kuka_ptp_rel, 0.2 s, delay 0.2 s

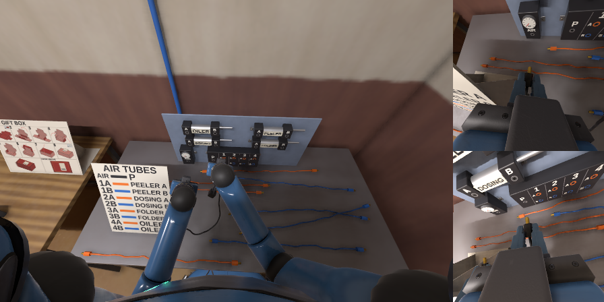R joints -38 10 109 -16 -81 40, 534 62 986, 64 16 -75, -1 -98 -21, 16. L joints -16 -14 130 -25 -80 7, 463 200 964, 64 25 -73, 1 -95 -31, 16. Torso joints 718. Base. Camera 106 4 1638, 62 3 -78, 4 -100 0

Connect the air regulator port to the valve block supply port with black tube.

R: PTP_REL {A1 -0.06, A2 0.57, A3 -5.95, A4 -0.50, A5 5.13, A6 1.64}
R: GRIP(0.0)
L: PTP_REL {A1 1.81, A2 3.90, A3 -9.03, A4 0.42, A5 5.37, A6 0.49}
L: GRIP(0.0)
